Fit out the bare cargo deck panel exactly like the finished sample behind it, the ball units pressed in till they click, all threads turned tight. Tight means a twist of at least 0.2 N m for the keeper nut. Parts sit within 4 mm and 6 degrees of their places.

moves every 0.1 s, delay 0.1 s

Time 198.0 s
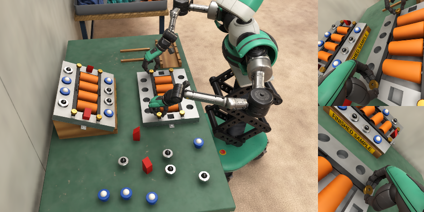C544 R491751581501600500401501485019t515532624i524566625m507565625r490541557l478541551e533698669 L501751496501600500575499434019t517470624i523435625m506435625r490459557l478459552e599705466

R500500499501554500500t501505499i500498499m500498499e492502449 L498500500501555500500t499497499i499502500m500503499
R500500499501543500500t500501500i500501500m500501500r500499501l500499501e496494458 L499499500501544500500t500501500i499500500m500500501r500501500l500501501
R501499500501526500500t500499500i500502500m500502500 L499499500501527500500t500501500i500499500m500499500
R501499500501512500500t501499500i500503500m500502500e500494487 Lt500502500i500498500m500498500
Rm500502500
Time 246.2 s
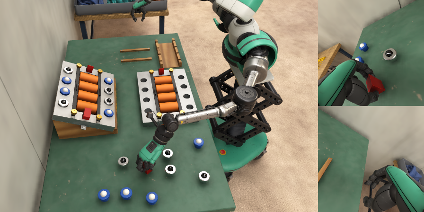C544 R468729687500600500401500516027t514525624i524568626m506567626r490540565l479539559e571695714 L488755426501600500577500564031t515475624i524431625m506430625r490460566l479461560e587704470

Lt501485496i499508498m500508498r500500497l501500497
Lt501485496i499508498m500507498
L501492502r500500497l501499497
L502478506r500500497
L507467519500502500500l500500498
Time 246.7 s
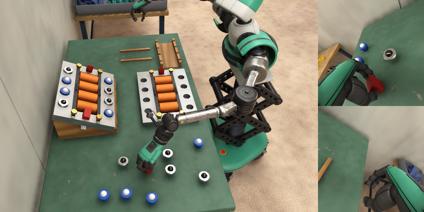C544 R468729687500600500401500516027t514525624i524568626m506567626r490540565l479539559e571695714 L488754427501600500577500564026t515473624i524433625m506433625r490460563l479461556e587704470

L514466538500505500500r500500497l500500498
L521474553500509500500
L524483561500515500500r500499497l500499498
L524492563500518500500
L524496564500520500500
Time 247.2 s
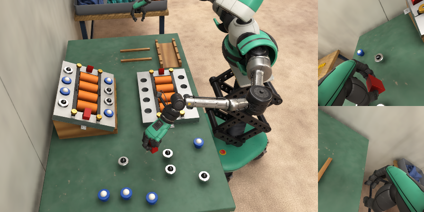C544 R468729687500600500401500516027t514525624i524568626m506567626r490540565l479539559e571695714 L495741446500600499584500554026t515473624i524433625m506433625r490460559l479460553e600701466

L524499565501520499500r499499498l500499498
L524500565501520499500
L524501565501519499500
L524502563501518499500r500498499
L521504556501513499500
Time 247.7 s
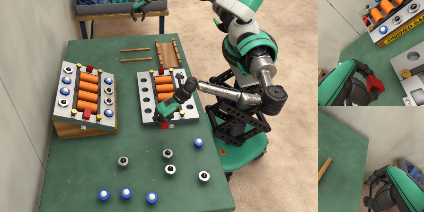C544 R468729687500600500401500516027t514525624i524568626m506567626r490540565l479539559e571695714 L507740479500600499597500523026t515473624i524433625m506433625r490458556l478458551e614699464

L517506544
L511506529500502500500
L505503513
hold
hold
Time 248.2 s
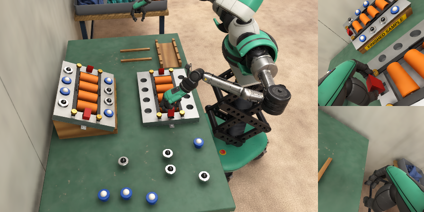C544 R468729687500600500401500516027t514525624i524568626m506567626r490540565l479539559e571695714 L514742498500600499599500512026t515473624i524433625m506433625r490457555l478458551e616699464

L500504501502499499500
L500509501
L500510501502499500500
L500508500
L500507500
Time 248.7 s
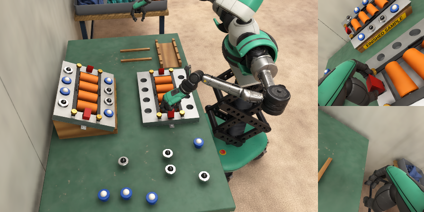C544 R468729687500600500401500516027t514525624i524568626m506567626r490540565l479539559e571695714 L514745498501600501599499513026t515473624i524433625m506433625r490457555l478458551e616699464

L500508500
L500509500
L500510500
L500510500
L500509500
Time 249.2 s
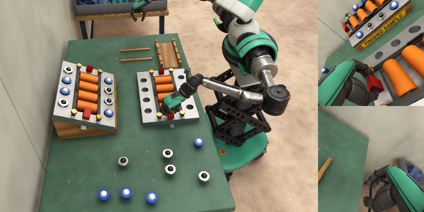C544 R468729687500600500401500516027t514525624i524568626m506567626r490540565l479539559e571695714 L514750498501600502599499513026t515473624i524433625m506433625r490457555l478458551e616700464

L500507500
L500506500
hold
hold
hold
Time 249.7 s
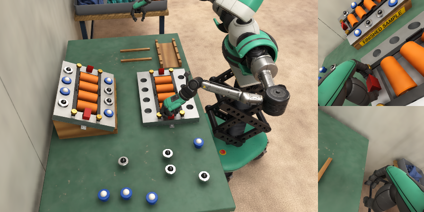C544 R468729687500600500401500516027t514525624i524568626m506567626r490540565l479539559e571695714 L514754498501600502599499513026t515473624i524433625m506433625r490457555l478458551e616700464

L500501500t501493499i500504500m500503499
Lt500501500i500501500m500501500
Li500499500m500499500
L500498500t500501500i500498500m500498500
L500487500t500501500i500497500m500497500
L500474498t500502500i500497500m500497500
L500470490t500505500i500496500m500496500r500502504l500501503
L499473478t500502500i500498500m500498500
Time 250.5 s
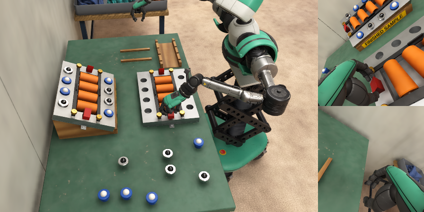C544 R468729687500600500401500516027t514525624i524568626m506567626r490540565l479539559e571695714 L514747497500600502599499513033t515477624i524429625m506429625r490457556l478458551e616700464

L497481458t500506500i500494500m500494500r500501503l501503504
L495489441t500509500i500491500m500491500r500501506l501501504
L494496431r500501505
L493499430499500500500i500495500m500495500r500501505l500500503
L494501431
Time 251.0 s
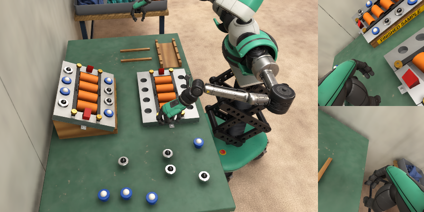C544 R468729687500600500401500516027t514525624i524568626m506567626r490540565l479539559e571695714 L512741472501600502599499513053t515487624i524420626m507419625r490460564l479461557e620698465

L494503435r500500502l500500502
L495506447
L496508461l501500501
L498506479
hold
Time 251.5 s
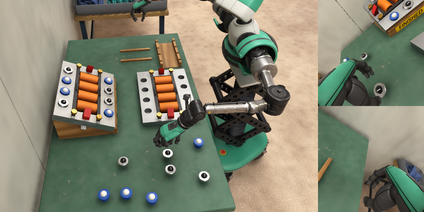C544 R468729687500600500401500516027t514525624i524568626m506567626r490540565l479539559e571695714 L509743445501600501599499513055t515488624i524419626m507418625r490460566l479461559e615699464

hold
hold
hold
L501510499
L501520499499500501500
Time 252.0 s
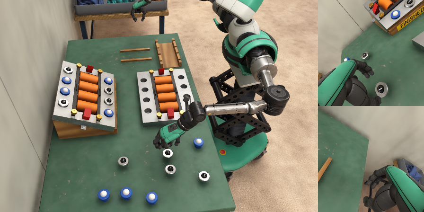C544 R468729687500600500401500516027t514525624i524568626m506567626r490540565l479539559e571695714 L509744444500600501599499513055t515488624i524419626m507418625r490460566l479461559e615700464

L501526499
L501525499
L500522499
L500517500
L500510500
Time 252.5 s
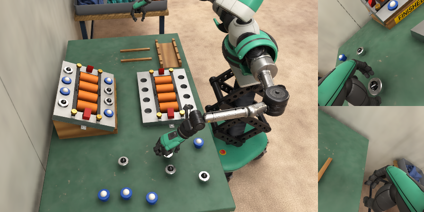C544 R468729687500600500401500516027t514525624i524568626m506567626r490540565l479539559e571695714 L509756444500600500599500513055t515488624i524419626m507418625r490460566l479461559e616700464

hold
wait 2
Lt500494500i500506500m500506500
Lt500490500i500510500m500510500
Lt500494500i499503500m500502500r500500499
Lt500499500i500502500m500501500r500501500
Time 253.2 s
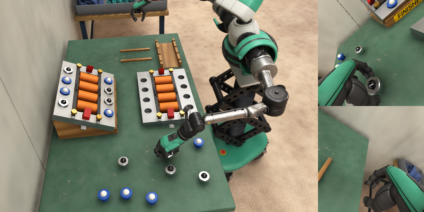C544 R468729687500600500401500516027t514525624i524568626m506567626r490540565l479539559e571695714 L510757444500600500599500513045t515483624i524424626m506423625r490460566l479461559e615701464

Lt501495499i499504499m500503499r500500499
Lt501486497i499509498m500508498r500500497l500500498
Lt502479495i499512498m499511497
Lr500500497l501500497
L500491501t501479495i499512498m500511497r500500497
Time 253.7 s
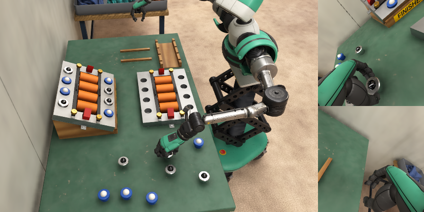C544 R468729687500600500401500516027t514525624i524568626m506567626r490540565l479539559e571695714 L510757443500600500599500513040t515480624i524426625m506426625r490460564l479461558e615701464

L500476503l501499498
L497462514r500500497l500500498
L493456532500501500500
L489461549500505500500r500499497l500500498
L486472559500509500500
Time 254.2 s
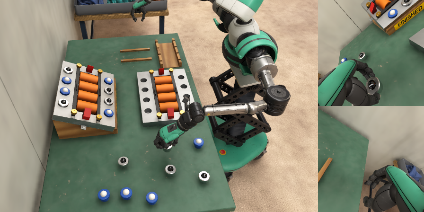C544 R468729687500600500401500516027t514525624i524568626m506567626r490540565l479539559e571695714 L508745449500600500599500513039t515480624i524427625m507426625r490460560l479461554e616700464

L484484564500513500500
L484493567500514499500r499499498l500499498e479501500
L484497568500514500500
L484497568500515500500
L484500568501515500500r500498499l500499499
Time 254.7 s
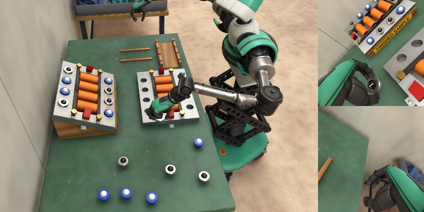C544 R468729687500600500401500516027t514525624i524568626m506567626r490540565l479539559e571695714 L500737481500600499600500492039t515480624i524427625m507426625r490459557l478460552e607700465

L484499567501516500500
L484500567501516500500
L484499567500516500500
L484499568500515500500e459503517
L484499567500514500500
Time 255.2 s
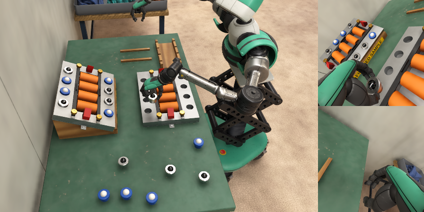C544 R468729687500600500401500516027t514525624i524568626m506567626r490540565l479539559e571695714 L492737516500600500594500465039t515480624i524427625m507426625r490457556l478459551e589704470

L485500567501514500500
L485502567501514500500
L484504566500513501500e460503531
L485509565500511501500e462502534
L487514555500508501500
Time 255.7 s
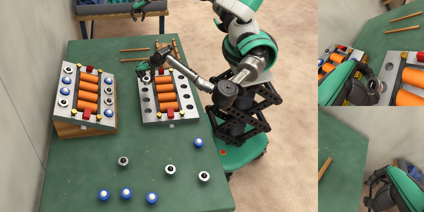C544 R468729687500600500401500516027t514525624i524568626m506567626r490540565l479539559e571695714 L484738550501600500582499443039t515480624i524427625m507426625r490457556l478459551e567705483

L491519538
L496518520
L499510506
hold
L500499499
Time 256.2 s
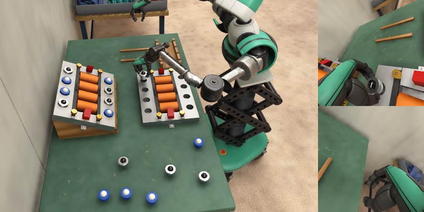C544 R468729687500600500401500516027t514525624i524568626m506567626r490540565l479539559e571695714 L480746567500600500578500437039t515480624i524427625m507426625r490457556l478459551e558708493

hold
L500501500
L500504498
L501508498
L500509499
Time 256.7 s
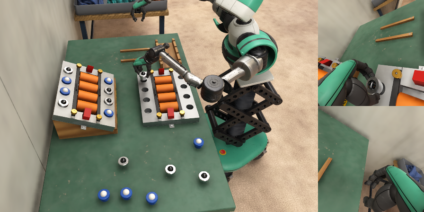C544 R468729687500600500401500516027t514525624i524568626m506567626r490540565l479539559e571695714 L480747567500600500578500438039t515480624i524427625m507426625r490457556l478459551e558709493

L500510500
L500510500
L501510500
L500509499
L500505499
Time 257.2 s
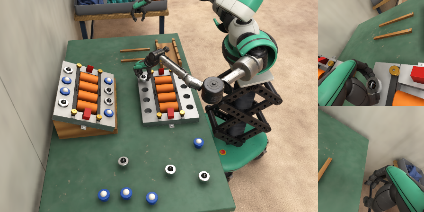C544 R468729687500600500401500516027t514525624i524568626m506567626r490540565l479539559e571695714 L480752567500600500578500438039t515480624i524427625m507426625r490457556l478459551e559711493

hold
L500500500
hold
hold
Lt500489498i499506499m500505499
L500498499501500499500t500501500i500501500m500501500
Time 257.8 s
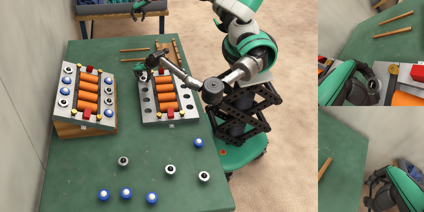C544 R468729687500600500401500516027t514525624i524568626m506567626r490540565l479539559e571695714 L480754567500600500578500438039t515480624i524427625m507426625r490457556l478459551e559712493

Li500499500m500499500
L500497499500500500500t500501500i500498500m500498500
L501493500t500501500i500498500m500498500
L501489500t500502500i500497500m500497500
L501490500t500504500i500495500m500496500r500502504l500501503
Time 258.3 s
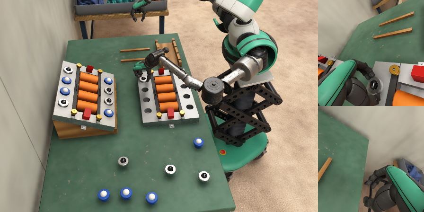C544 R468729687500600500401500516027t514525624i524568626m506567626r490540565l479539559e571695714 L480752567500600500578500438044t515483624i524424626m507424625r490457556l478459551e559711493

L500494500t500497500i499504500m499503500r500503510l501502509
L500497500t500490500i499511500m499510500
L500498500t500488500i500512500m500512500
Lt501487498i500505499m500505499r500500501l500500501
Lt500501500i500502500m500501500r500500501
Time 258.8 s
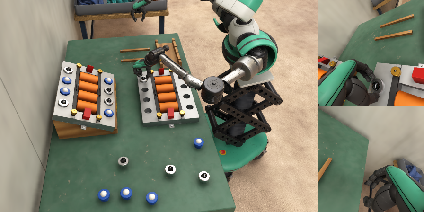C544 R468729687500600500401500516027t514525624i524568626m506567626r490540565l479539559e571695714 L480749567500600500578500438028t515475624i524432626m506432625r490460566l479461559e558710493

Lt500501500i500501500m500501500
L500501500t501485496i499510498m500510497r500500499l500500499
L500502500t500500501i500501500m500502500r500499500l501500500
L500503500t500493499i500504499m500504499r500500499
L500504500t499508502i501495501m500496502r500500501l500500501
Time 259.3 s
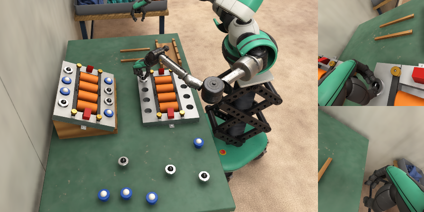C544 R468729687500600500401500516027t514525624i524568626m506567626r490540565l479539559e571695714 L479750567500600500578500438016t516467623i523437625m506436624r490460566l479461559e558710493

L501506500
L501508500
L501511500t500504501
L500515499e501502500
L500518499t500505501
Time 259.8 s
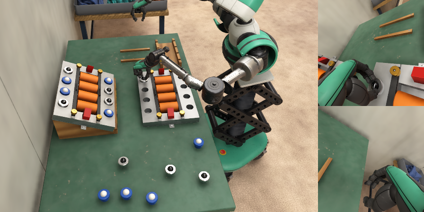C544 R469729687500600500401500516027t514525624i524568626m506567626r490540565l479539559e571695714 L480751567499600501578501438021t515470624i524435625m506435625r490460566l478461560e559711493

L500518499i500498501m500498501
L500518499t500506502
Lt500506502
Lt500506502
L500516498t501507502
L500505498i500498500
L501492497t501508502m501498500
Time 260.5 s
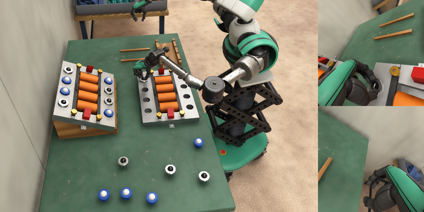C544 R469729687500600500401500516027t514525624i524568626m506567626r490540565l479539559e571695714 L480751567499600501578501438021t515470623i524435625m506434625r490460566l478461560e558710493

L507477488t501509502
L515465476t500504500i500497500m500497500
L526470460500503500500t500505499i500492500m500492500
L532480448500506500500t500509499i500487500m499488500e539492463
L535490440500508500500t500509499i500488500m500488500e548495461
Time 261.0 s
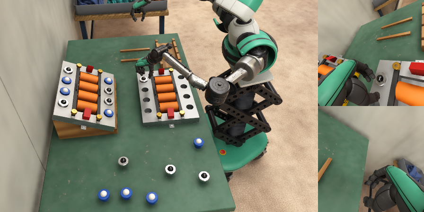C544 R468729687500600500401500516027t514525624i524568626m506567626r490540565l479539559e571695714 L485741558500600500577500437035t515479625i524430625m507430625r490460566l478461560e564707486

L536495439500509500500i500493500m500493500e551496465
L537499439500510499500e552496471
L537500440500511499500
L537500439500511499500
L537501439499511499500
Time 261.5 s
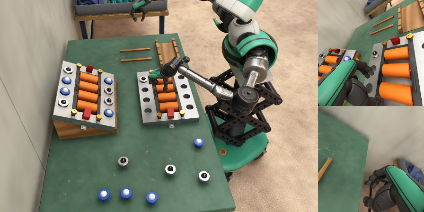C544 R468729687500600500401500516027t514525624i524568626m506567626r490540565l479539559e571695714 L503738528499600500567501425055t515488624i524418625m507418625r490460566l478461560e590705469

L536500439499511499500
L536500440500511499500
L537500439500510499500
L537500439500510499500
L536501439500510499500
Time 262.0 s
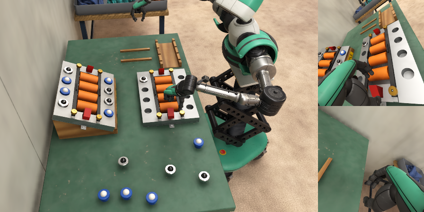C544 R468729687500600500401500516027t514525624i524568626m506567626r490540565l479539559e571695714 L521738498499600500552500415055t515488624i524418625m507418625r490460566l478461560e613700464

L536502439500510499500
L536505440500509499500
L534507442500507499500e513498501
L528511454500504499500e509501501
L519513468
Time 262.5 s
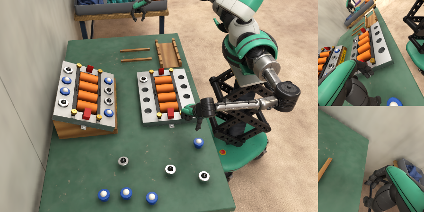C544 R468729687500600500401500516027t514525624i524568626m506567626r490540565l479539559e571695714 L540740468500600501538501408055t515488624i524418625m507418625r490460566l478461560e625695465

L510510483499501499500
hold
hold
hold
L500516500
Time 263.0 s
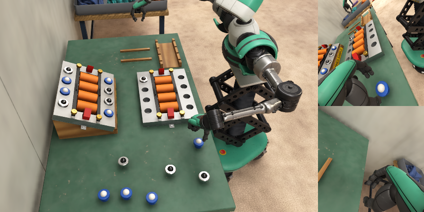C544 R468729687500600500401500516027t514525624i524568626m506567626r490540565l479539559e571695714 L545743459500600500537500407055t515488624i524418625m507418625r490460566l478461560e626696465

L500531500
L500535500
L500527500
L500515500
hold
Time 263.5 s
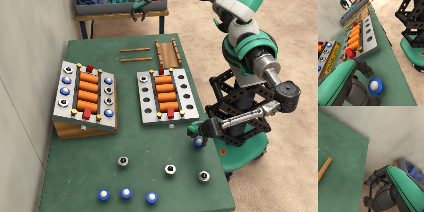C544 R468729687500600500401500516027t514525624i524568626m506567626r490540565l479539559e571695714 L545755459501600500537500407055t515488624i524418625m507418625r490460566l478461560e626696465

L500500500
hold
Lt500496500i500503500m500503500
Lt500494500i500508500m500509500
Li500507500m500505500
Lt500496500i500505500m500505500
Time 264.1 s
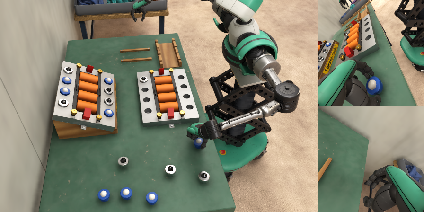C544 R468729687500600500401500516027t514525624i524568626m506567626r490540565l479539559e571695714 L545757459501600500537500407049t515485624i524422625m507422625r490460566l478461560e626697465

Lt500497500i500504500m500504500
Lt500498500i500502500m500502500
Lt500489498i499505499m500505498r500500498l501500498
Lt501481496i499508498m499508497r500500497
L500497500t501479496i499510498m499509497l501500497
L500485503t502479496i499511498m500511497r500500497
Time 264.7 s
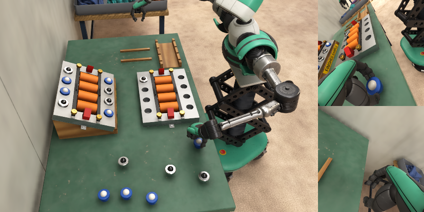C544 R468729687500600500401500516027t514525624i524568626m506567626r490540565l479539559e571695714 L545757459501600500537500407040t515481624i523427625m506427625r490460564l479461558e626697465

L499472510i499512498r500500497l500500497
L495465528r500500497
L491468546i499511498r500500497l500500498
L489477560t502478495r500500497l500499498
L488486564
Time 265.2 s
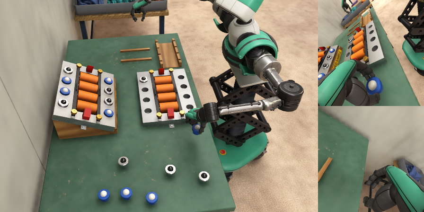C544 R468729687500600500401500516027t514525624i524568626m506567626r490540565l479539559e571695714 L542743472501600500537499407039t515481624i524428625m507427625r490460560l479461554e628695466

L488493566r500499498l500499498
L488497567
L490500568501500501500
L491500568r500499499l500499499
L492500568
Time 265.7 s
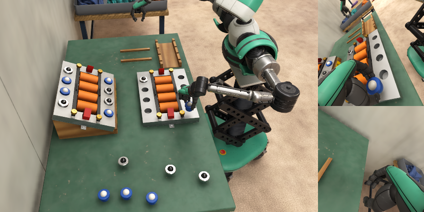C544 R468729687500600500401500516027t514525624i524568626m506567626r490540565l479539559e571695714 L536741506501600499537499407039t515481624i524428625m507427625r490459558l478459552e624696465

L492500568
L493500568r499499499
L494500568e457512503
L496500568
L497500568
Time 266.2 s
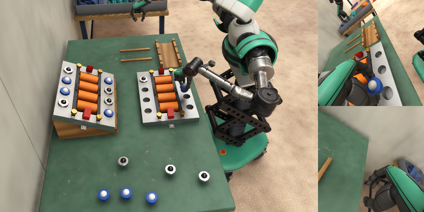C544 R468729687500600500401500516027t514525624i524568626m506567626r490540565l479539559e571695714 L533741540500600499536499407039t515481624i524428625m507427625r490458556l478458551e606703465

L498503568
L498506564
L498510551
L499512535
L500510517
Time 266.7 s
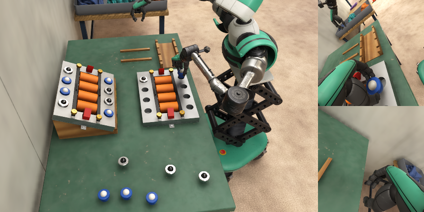C544 R468730687500600500401500516027t514525624i524568626m506567626r490540565l479539559e571695714 L532744571501600499536499407039t515481624i524428625m507427625r490458556l478458551e580709474

L500504505
hold
hold
L499503500
L499506501
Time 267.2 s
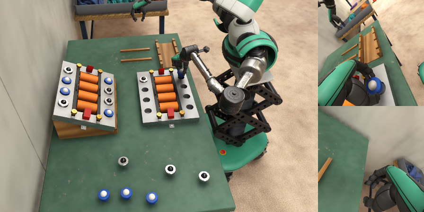C544 R468729687500600500401500516027t514525624i524568626m506567626r490540565l479539559e571695714 L532746573500600500536500407039t515481624i524428625m507427625r490458556l478458551e576710477

L499508501
L500509500
L500510500
L501511499
L500514499t502478495m499508498r500499499
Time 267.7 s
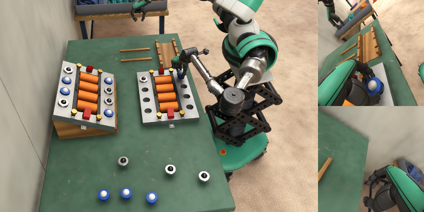C544 R468729687500600500401500516027t514525624i524568626m506567626r490540565l479539559e571695714 L532749574500600500536500407039t516482624i524428625m507428624r490458556l478458551e577712477

L499515499e502501499
L498508500
hold
hold
hold
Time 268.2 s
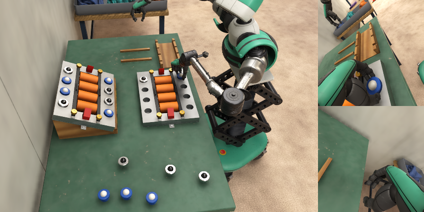C544 R468729687500600500401500516027t514525624i524568626m506567626r490540565l479539559e571695714 L532753574500600500536500407039t516481624i524428625m506428625r490457556l478458551e577712476

Lt500483497i499508499m500506499
L500499500t500494499i499503499m500502499
L501498499t500501500i500499500m500499500
L501497499t500501500i500499500
L501493499t500502500i500498500m500498500
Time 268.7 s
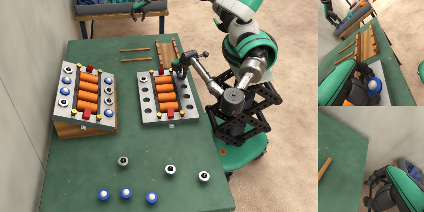C544 R468729687500600500401500516027t514525624i524568626m506567626r490540565l479539559e571695714 L532753573500600500536500407042t516483624i524426625m506426625r490457556l478458551e577712476

L500490499t500502500i500498500m500498500
L500490500t500505500i500494500m500494500r500501501l500501501
L500494500t499496500i500504500m501503500r500503510l501503508
L500496500t499489500m501505500
Lt499487500i499511500m500511500
